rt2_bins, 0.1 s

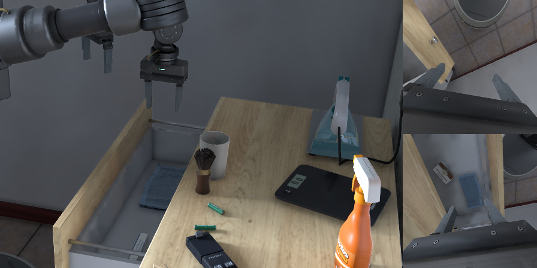R 462 -338 912, 0 0 -100, -65 76 0, 64. L 457 -9 917, 0 0 -100, 0 100 0, 110. Camera -420 -1598 1632, 56 69 -46, 80 -60 5

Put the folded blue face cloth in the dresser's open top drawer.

1 128 128 128 128 128 128 107 128 128 128 128 128 128 0
